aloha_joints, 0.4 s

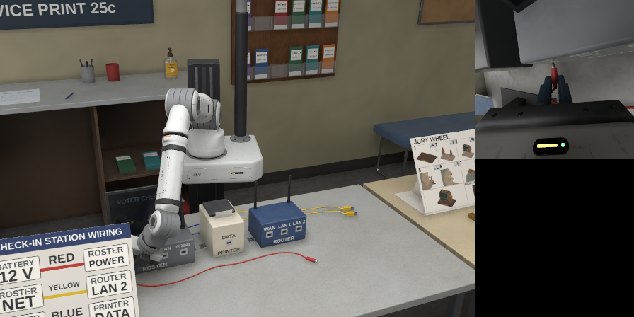R joints 12 63 78 -44 57 11, 632 -259 57, -23 -55 -80, -20 83 -51, 11. Torso joints 576. Base. Camera 1823 -50 920, -91 9 -40, 10 100 1
[0.216, 1.093, 1.353, -0.775, 0.994, 0.183, 0.10, 0.576, 0.000, 0.000, 0.000]

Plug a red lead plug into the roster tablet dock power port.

[0.223, 1.075, 1.393, -0.788, 0.976, 0.198, 0.00, 0.576, 0.000, 0.000, 0.000]
